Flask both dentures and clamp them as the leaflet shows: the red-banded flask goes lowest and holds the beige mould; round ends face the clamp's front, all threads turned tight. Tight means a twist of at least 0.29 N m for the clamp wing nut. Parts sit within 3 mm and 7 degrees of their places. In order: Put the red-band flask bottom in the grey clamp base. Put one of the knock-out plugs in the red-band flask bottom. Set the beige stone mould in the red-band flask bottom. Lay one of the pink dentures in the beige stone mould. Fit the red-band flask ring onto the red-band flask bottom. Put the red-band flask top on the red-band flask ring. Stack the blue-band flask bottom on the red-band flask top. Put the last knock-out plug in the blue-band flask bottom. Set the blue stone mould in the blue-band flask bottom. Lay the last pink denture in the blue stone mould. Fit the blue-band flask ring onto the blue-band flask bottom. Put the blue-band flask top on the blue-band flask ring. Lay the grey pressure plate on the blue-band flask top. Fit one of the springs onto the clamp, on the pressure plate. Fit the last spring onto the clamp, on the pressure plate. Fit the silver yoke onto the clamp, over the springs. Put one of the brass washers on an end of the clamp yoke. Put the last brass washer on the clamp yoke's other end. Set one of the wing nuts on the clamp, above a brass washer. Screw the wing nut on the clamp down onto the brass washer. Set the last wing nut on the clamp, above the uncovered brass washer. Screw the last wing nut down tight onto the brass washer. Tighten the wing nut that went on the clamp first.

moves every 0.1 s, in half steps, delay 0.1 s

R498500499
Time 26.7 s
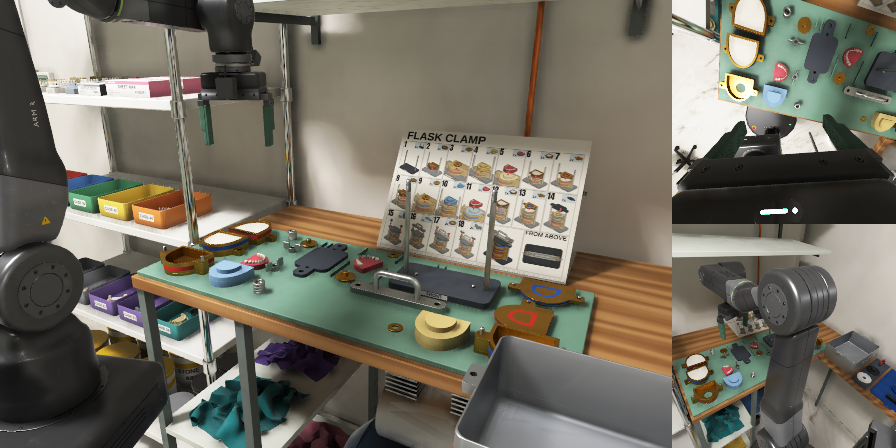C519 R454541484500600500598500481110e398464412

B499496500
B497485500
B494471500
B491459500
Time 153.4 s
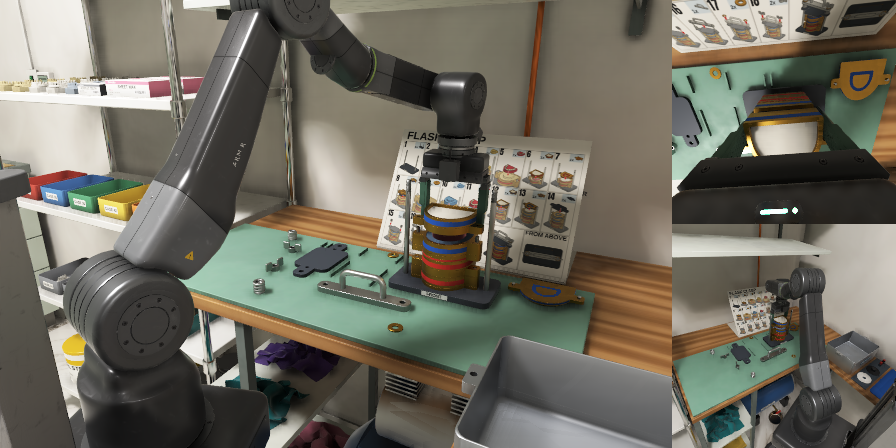C519 R554578473500600500587500450096e482484426

R497508497
R497508497
R497506497
R496506498
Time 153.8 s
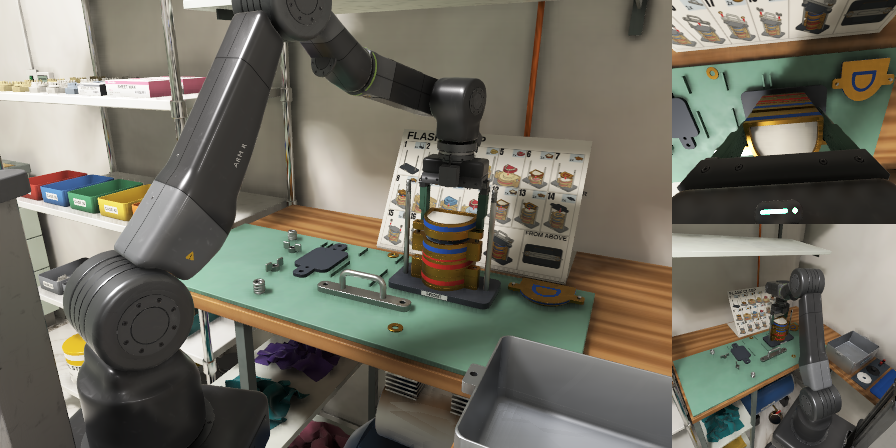C519 R554580473500600500587500450096e483484426

R498506499
R498508499
R496504498
hold
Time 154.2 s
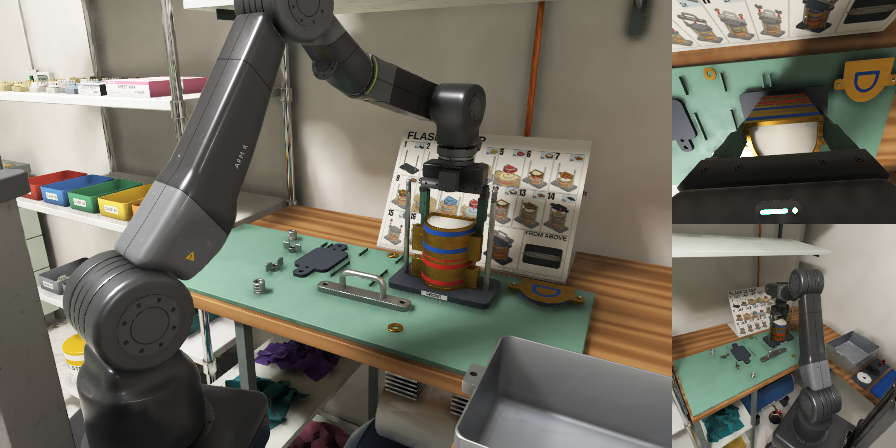C519 R554582473500600500587500450096e484485427

R496500498499500502500
hold
hold
R498496499500500500500
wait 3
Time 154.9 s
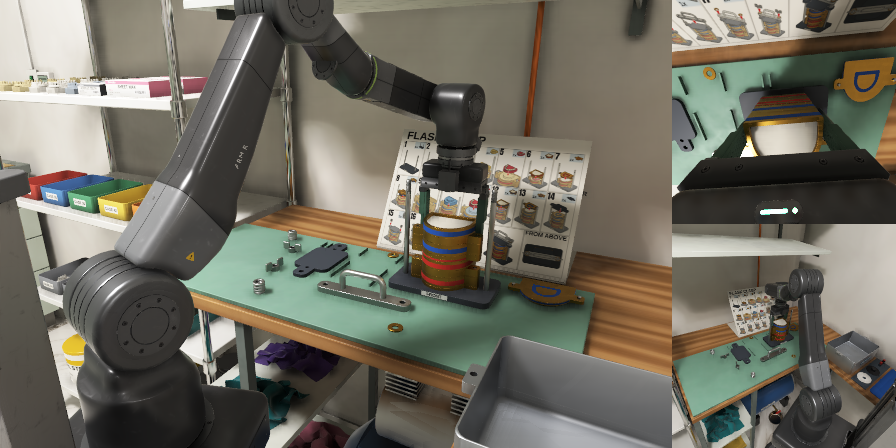C519 R554582473500600499586500450096e484485427

hold
hold
hold
hold
R496498498500500500510
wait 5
R499494497
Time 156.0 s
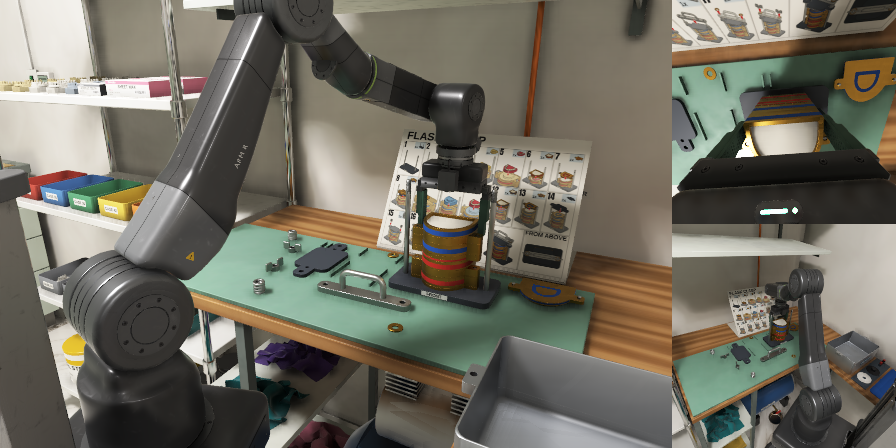C519 R554582473500600499586500450106e483485427

R499480497
R501462498503500499500
R507438499
R516428498500500500504
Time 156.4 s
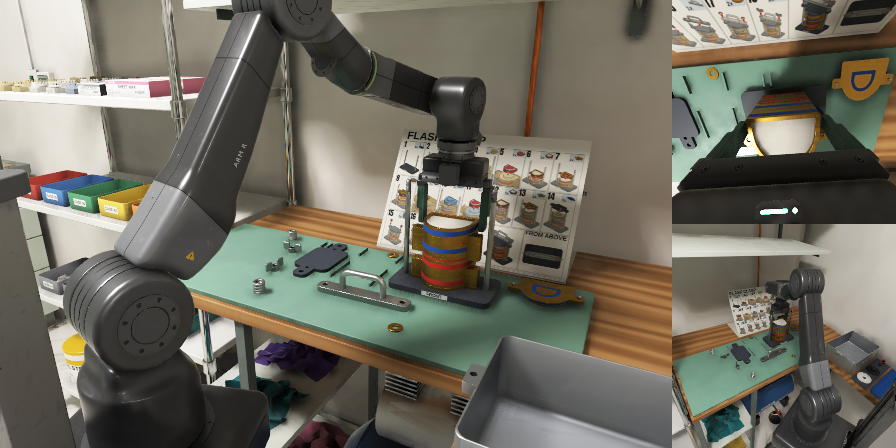C519 R554578473500600500586500450106e483484426

R534450497
R554484496
R577516493
R593536490
